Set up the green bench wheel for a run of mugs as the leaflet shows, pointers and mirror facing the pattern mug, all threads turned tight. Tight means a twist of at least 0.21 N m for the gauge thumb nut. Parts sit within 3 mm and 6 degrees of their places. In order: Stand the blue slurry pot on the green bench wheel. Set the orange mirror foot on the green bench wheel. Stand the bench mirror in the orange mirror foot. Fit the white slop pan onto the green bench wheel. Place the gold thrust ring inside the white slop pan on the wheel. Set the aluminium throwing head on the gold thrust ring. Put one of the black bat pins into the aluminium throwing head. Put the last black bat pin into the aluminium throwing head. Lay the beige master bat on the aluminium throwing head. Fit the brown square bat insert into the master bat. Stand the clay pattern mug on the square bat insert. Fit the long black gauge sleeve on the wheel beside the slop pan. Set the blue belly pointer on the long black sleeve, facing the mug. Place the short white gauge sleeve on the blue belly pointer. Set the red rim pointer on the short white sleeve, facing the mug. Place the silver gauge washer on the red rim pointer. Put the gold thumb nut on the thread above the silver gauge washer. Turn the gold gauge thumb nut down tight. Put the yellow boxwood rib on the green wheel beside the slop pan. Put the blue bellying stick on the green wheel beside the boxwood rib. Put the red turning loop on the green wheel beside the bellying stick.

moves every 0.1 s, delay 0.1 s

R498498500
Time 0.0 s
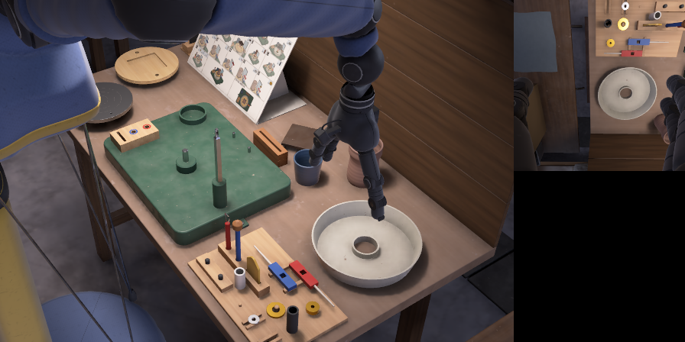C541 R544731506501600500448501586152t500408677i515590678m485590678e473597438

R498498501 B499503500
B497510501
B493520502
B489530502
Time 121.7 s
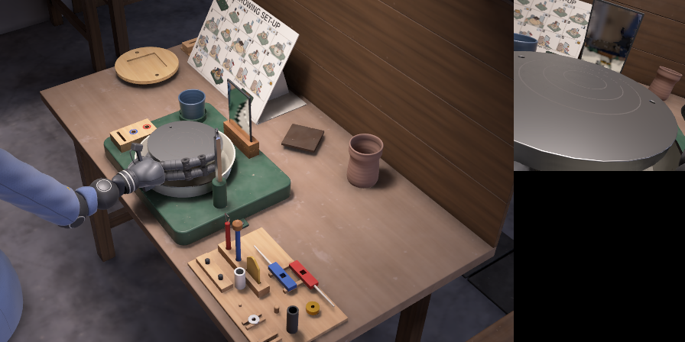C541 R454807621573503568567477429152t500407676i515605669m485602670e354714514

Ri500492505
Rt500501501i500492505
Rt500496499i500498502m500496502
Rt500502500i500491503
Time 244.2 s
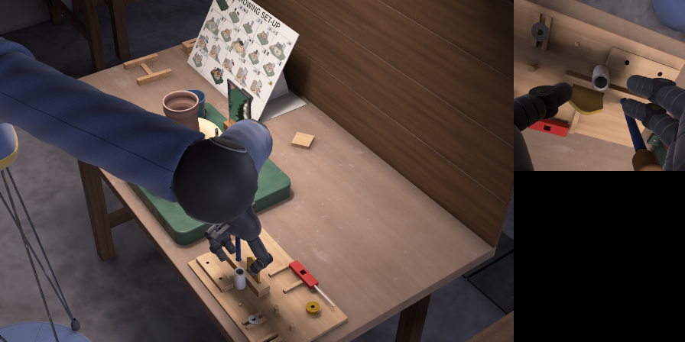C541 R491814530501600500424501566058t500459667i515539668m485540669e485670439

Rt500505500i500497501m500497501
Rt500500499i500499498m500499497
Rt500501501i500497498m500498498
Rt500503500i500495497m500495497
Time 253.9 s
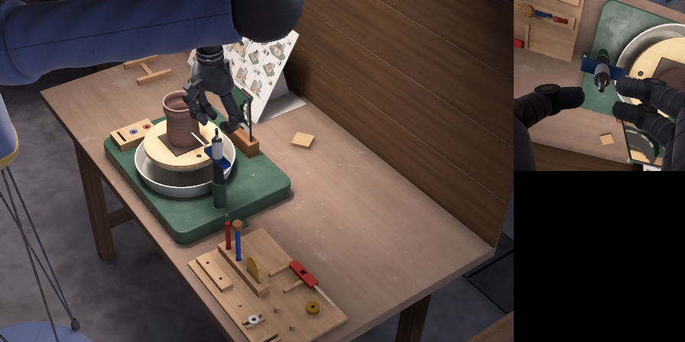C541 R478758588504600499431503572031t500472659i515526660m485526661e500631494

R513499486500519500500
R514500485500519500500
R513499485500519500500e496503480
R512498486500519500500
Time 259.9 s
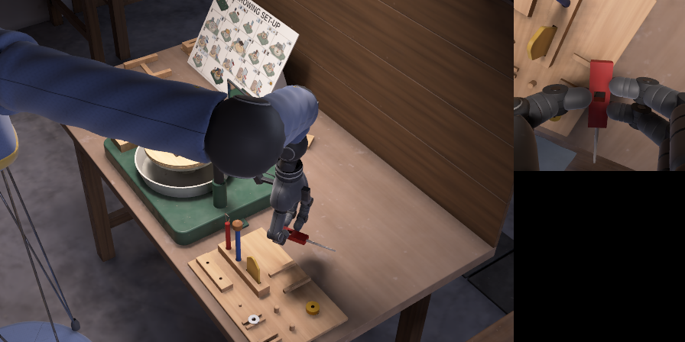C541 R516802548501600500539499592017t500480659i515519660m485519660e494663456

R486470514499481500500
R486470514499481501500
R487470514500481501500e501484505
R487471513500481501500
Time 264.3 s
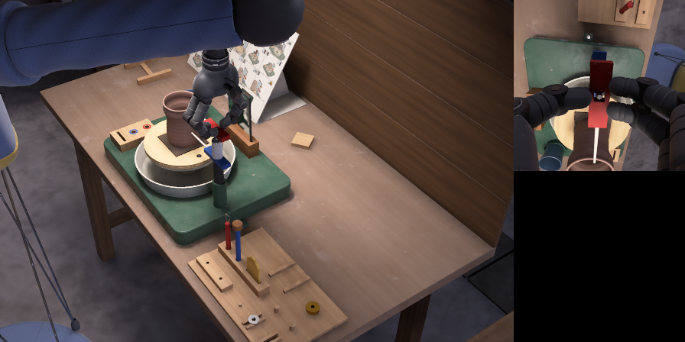C541 R477766589498600498419497441017t500480659i515519660m485519660e502636498

R497502501
R498502500
R499504500
R499506500
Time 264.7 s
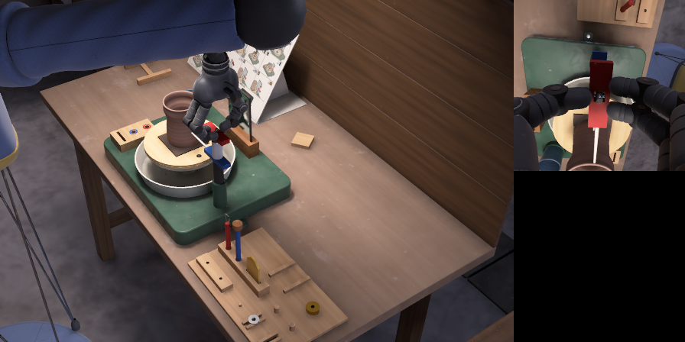C541 R476768589499600498419498441017t500480659i515519660m485519660e502637498

R498507500t500509494i500494498m500492497
R498504500
hold
hold
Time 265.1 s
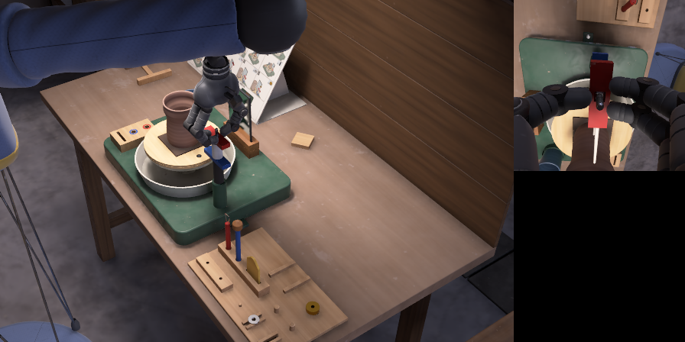C541 R477771589499600498419498441017t500480658i515519660m485519660e503638498

Rt500507496i500495498m500494497
Rt500502499i500498500m500498500
Rt500499500i500501500m500501500
Rt500498500i500502500m500502500
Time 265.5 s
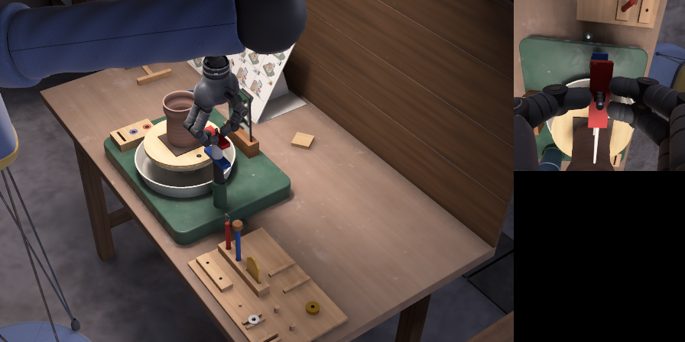C541 R477771589499600498419498441017t500480658i515519660m485519660e503638498

Rt500496500i500504500m500504500
Rt500495500i500505500m500505500
Rt500493500i500506500m500506500
hold
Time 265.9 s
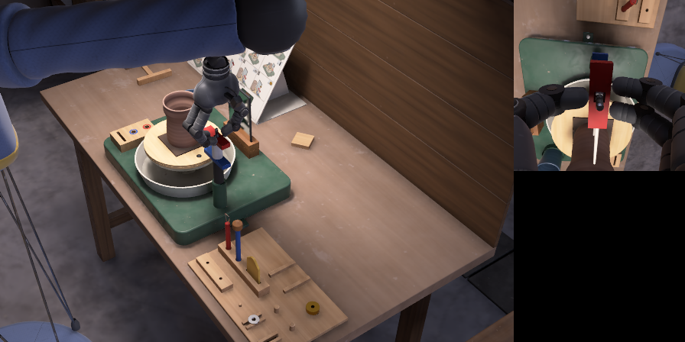C541 R477771589499600498419498441027t500475658i515524660m485524660e503638498

hold
hold
R498496501
R498485501e498491495
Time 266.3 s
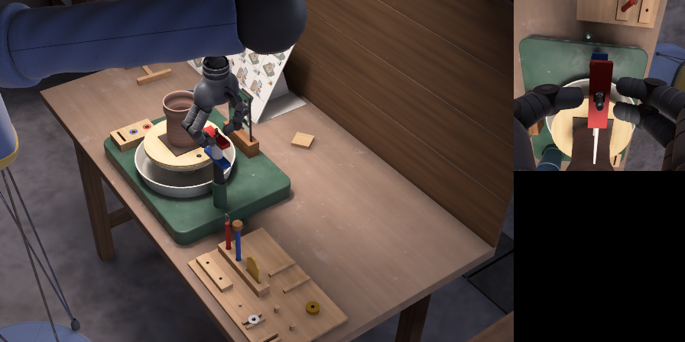C541 R477770589499600498419498441033t500472658i515527660m485527660e503638498

R499473499e495484492
R501475492500505500500
R502484484500511500500t500502500
R504496477500515500500t500504499i500498499m500498499
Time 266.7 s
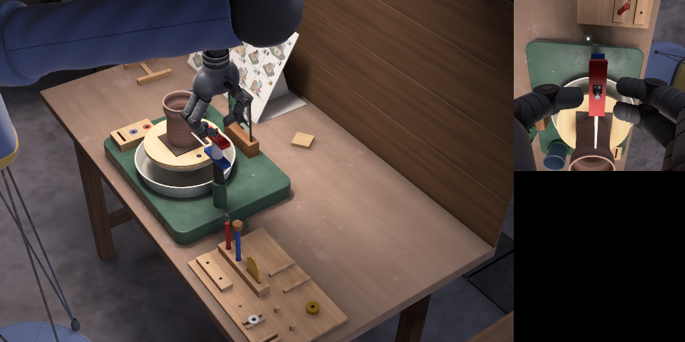C541 R477762586499600499415498448033t500472658i515527660m485527660e500633491

R506503474499517500500t500503500i500497500m500497500
R506507473499518500500i500498499m500498499
R505507474500518499500t500503499i500497499m500497499e494509468
R505506474500518499500t500505498i500496498m500496498e493509467
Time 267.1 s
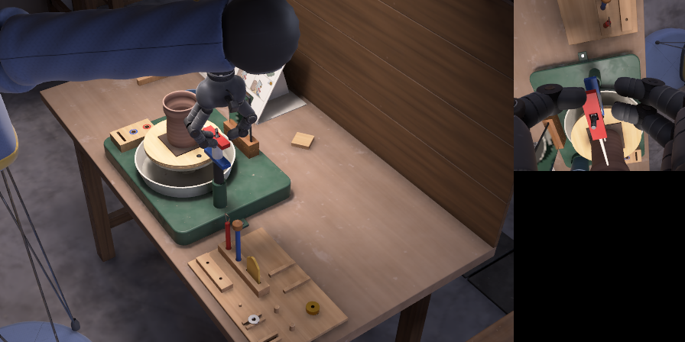C541 R480764574498600499404498472027t500475658i515524659m485524659e499637478

R505505473500518499500t500499500i500499500m500499500e492510467
R505507472500518499500t500498501i500501501m500501501
R505508472500518499500
R506511472500519500500i500501501m500501501
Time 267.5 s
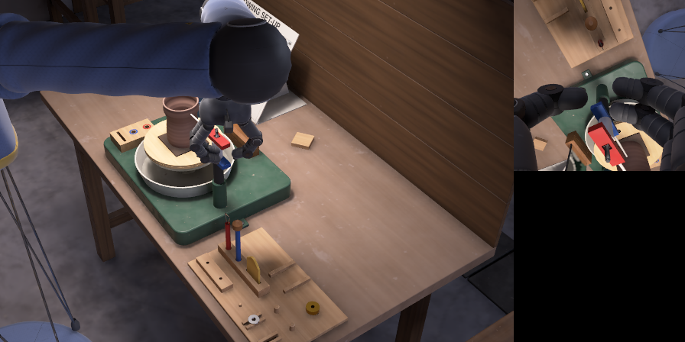C541 R484769561499600500400499503026t500475658i515524660m485524660e495642464

R507514471500518500500
R507520468499518499500e488517468
R507526465499518499500e486518466
R507531465500517499500e485522467
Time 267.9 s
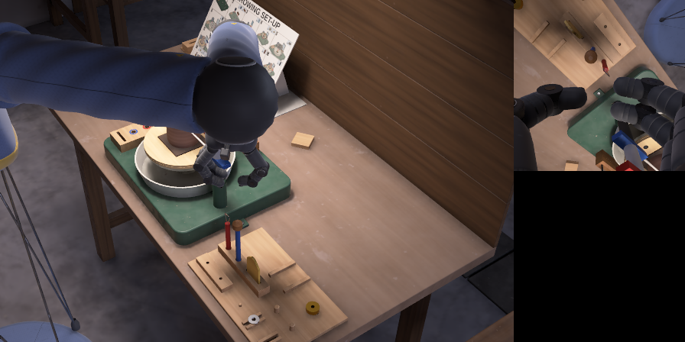C541 R488779546499600500405499530026t500475658i515524660m485524660e490649450

R507534464500517499500e484524466
R508535464500516499500e484523470
R508535464500516499500e483522471
R507535464500516499500e483520473
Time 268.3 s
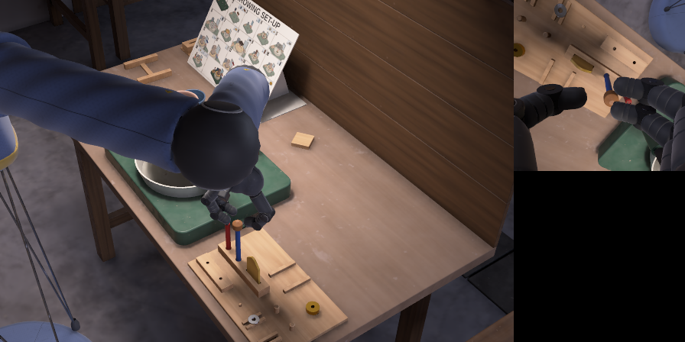C541 R492795531499600500415500552026t500475658i515524660m485524660e484658438

R507535464500516499500e483517474
R507535465500516499500
R507535464500516499500
R508536464500516499500
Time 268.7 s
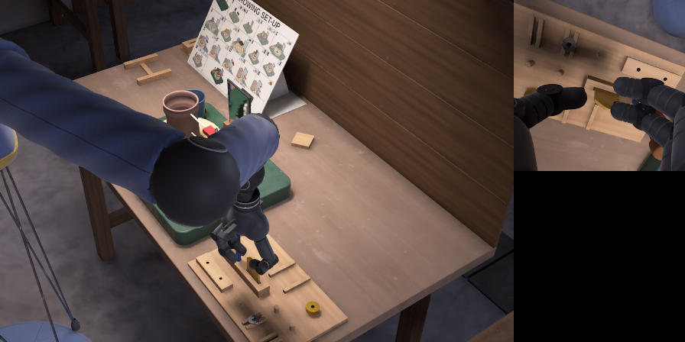C541 R496811515500600499430500571026t500475658i515524660m485524660e477665428

R508534466500515499500
R506529471500513498500e486515483
R504522478500510498500e486517484
R501511487500506499500e491511490
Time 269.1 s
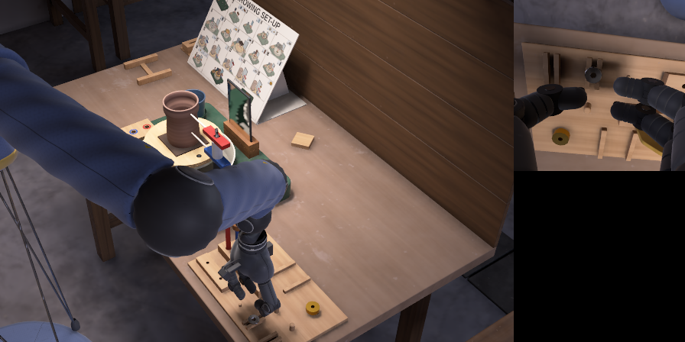C541 R499823503500600499444501583026t500475658i515524660m485524660e472672422

R500502496
hold
hold
R498509501501500500500
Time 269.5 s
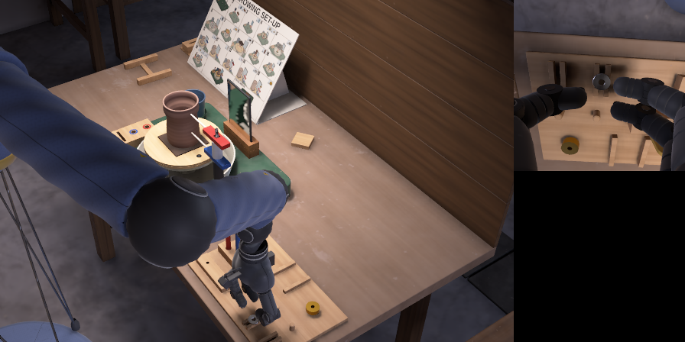C541 R499824503501600499444501583026t500475658i515524660m485524660e471672421

R498519502e503513505
R499521502e503516505
R499518501e501514502
R499509501e500509501
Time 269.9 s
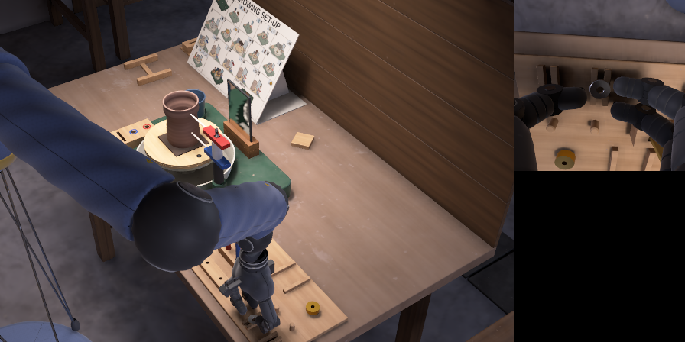C541 R499833503500600500444500583026t500475658i515524660m485524660e472678423

R498502500
hold
Rt500504500i500496500m500496500
R499498501t500505500i500495500m500495500
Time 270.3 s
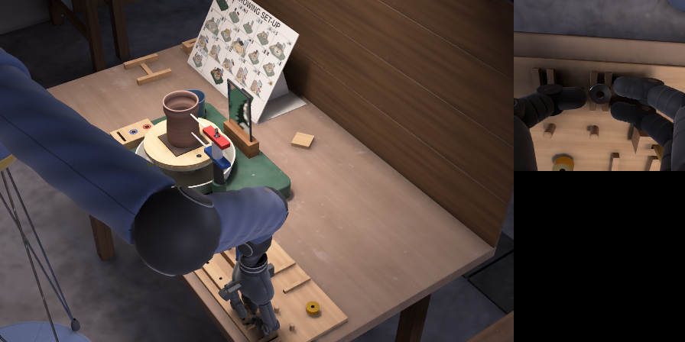C541 R499833503501600500444500583023t500477658i515522660m485522660e472678423

Ri500495500m500495500
Rt500503501i500495500m500495500
Rt500502501i500495500m500495500
Rt500502500i500495500m500495500
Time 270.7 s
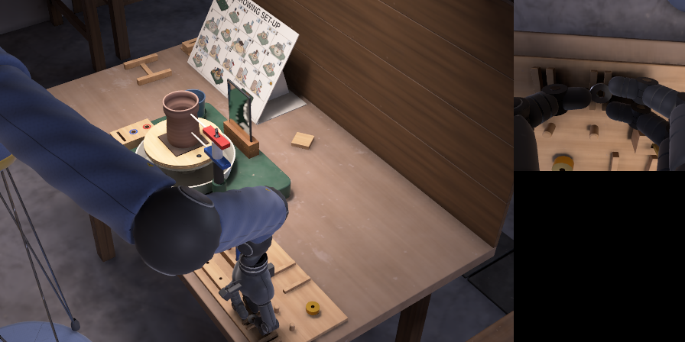C541 R499833503501600500444500583015t500480659i515517660m485517660e472678423

Rt500499500i500499500m500499500
Rt500501498i500499499m500499499
Rt500503497i500499498
Rt500503498m500499499
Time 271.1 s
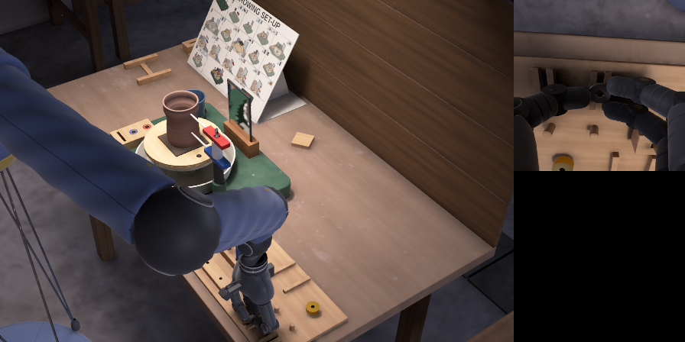C541 R499833503501600500444500583014t500480658i515517660m485516660e472678423

Rt500504499i500497499m500497499
Rt500503499
hold
R499497500
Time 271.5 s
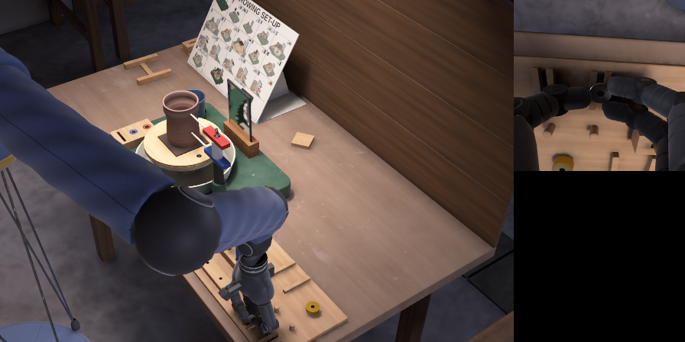C541 R499833503501600500444500583014t500480659i515517661m485516660e472678423

R499491500
R498483502500499500500
R496476510500495500500
R494471520500491500500
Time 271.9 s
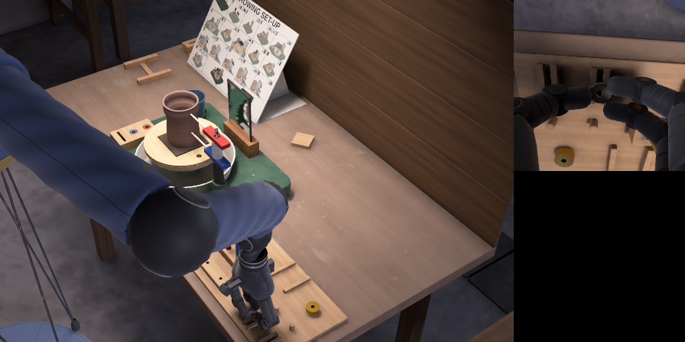C541 R498826506501600501440500580014t500480659i515517661m485516660e471677421

R492464529500488500500
R491459533499486500500
R490457535499485500500e513488513
R490457535500485501500
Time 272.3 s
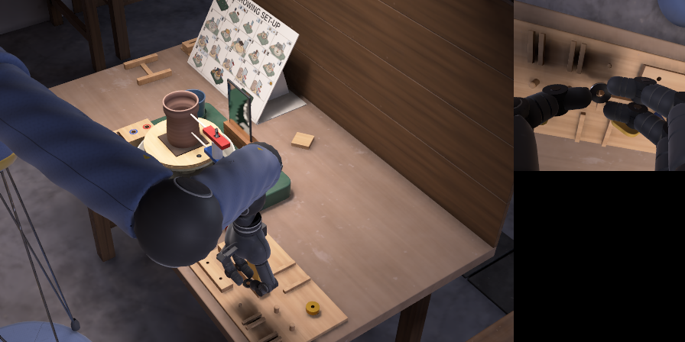C541 R495811518501600501427500568014t500480659i515517661m485516660e474673425

R490456535500485501500
R490457535499485500500
R490457535499485500500
R490457536500485501500e517485523
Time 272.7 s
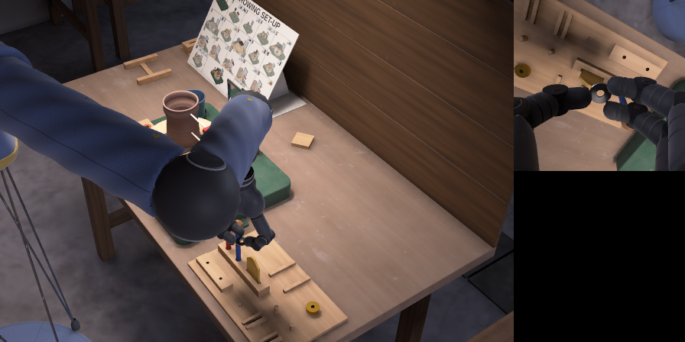C541 R491792533502600501413501550014t500480659i515517661m485516660e481668433

R490457535500485501500
R490457536499485500500i500496498
R489459536499484500500e517483528
R489461538500483500500e516479530
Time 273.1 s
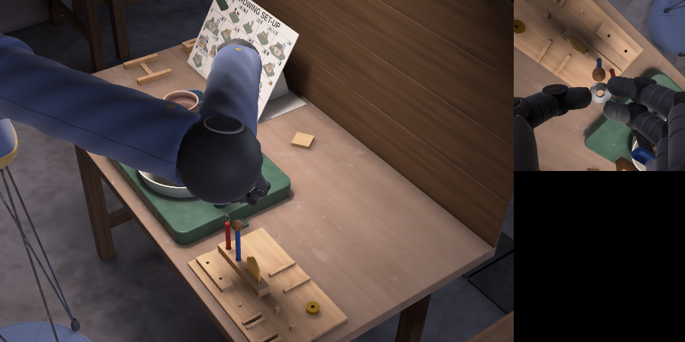C541 R487773550501600501403501526014t500480659i515517661m485515660e488661445

R490468536500482501500e515473532
R490476535500481501500e515465538
R490485533500481500500e512467536
R491490531500481500500e510479532
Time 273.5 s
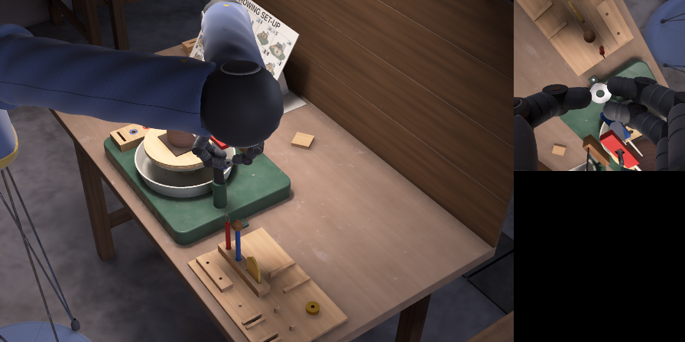C541 R483764563501600501400501501014t500480659i515517661m485515660e495647462

R491493529500481500500
R491493529500481500500
R491494529501481501500
R491493530501482501500m500499500
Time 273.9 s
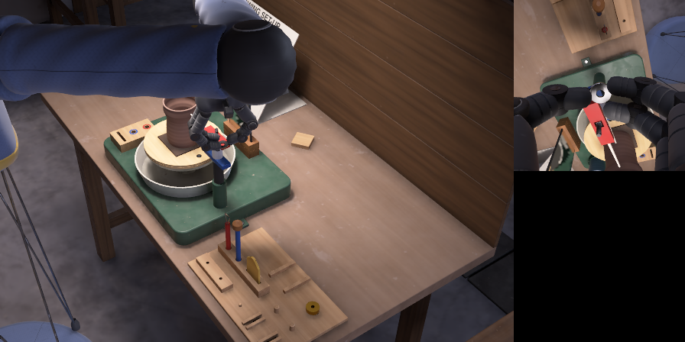C541 R480762577500600502405500469014t500480659i515517661m485515660e499643475

R491493530501482500500
R491495529501482500500e505493530
R492499524501485500500e504496524
R494502518501489500500
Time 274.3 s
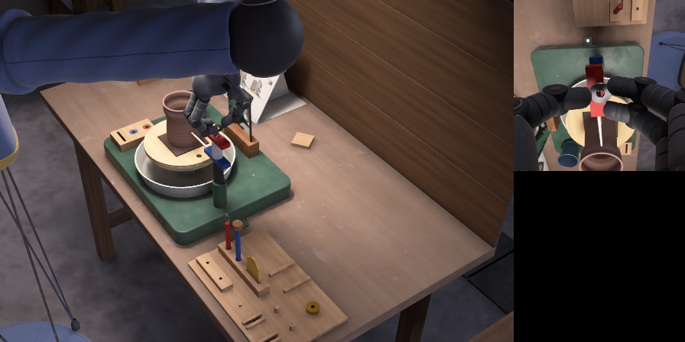C541 R477761589499600502415500447014t500480659i515517661m485515660e502640489

R497502509501494500500
hold
hold
hold
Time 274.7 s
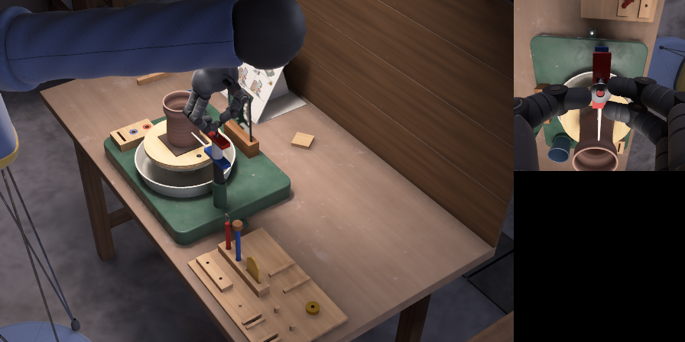C541 R477761590499600503417501444014t500480659i515517661m485515660e502640491

R497502501
R497504501501500499500
R498504500
R498503499
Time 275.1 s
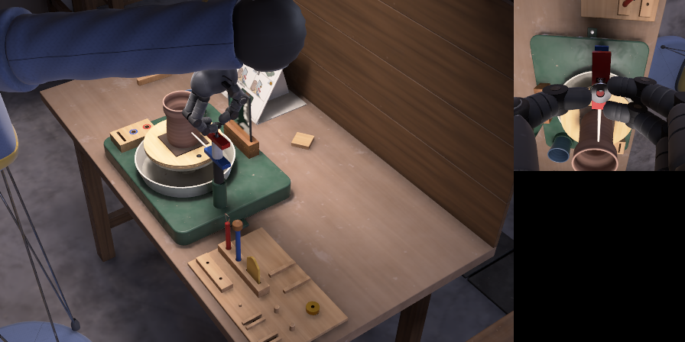C541 R476763590500600503417502444014t500480659i515517661m485515660e502642490

R498504500
R499505500
R499506501i500495497
R498508500t500502499i500496498m500500499
